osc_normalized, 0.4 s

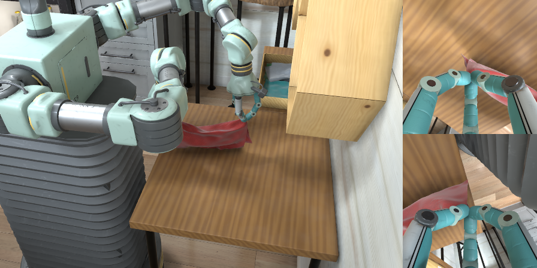R 307 81 142, -19 25 -95, -68 66 31, 0, tips 0 -9 145, 5 4 144, -6 5 143. L 549 144 144, 14 -5 -99, -26 -97 2, 0, tips 0 9 145, 6 -3 144, -8 -3 145. Base. Camera 621 -846 846, -16 77 -62, 98 21 0

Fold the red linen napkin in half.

[0.032, -0.136, -0.056, 0.075, 0.003, -0.021, 1.00, 0.000, 0.000, 0.000, 0.000, 0.000, 0.000, 0.000, 0.000, 0.000, 0.033, -0.145, -0.057, -0.002, 0.002, -0.006, 1.00, 0.000, 0.000, 0.000, 0.000, 0.000, 0.000, 0.000, 0.000, 0.000, 0.000, 0.000, 0.000]
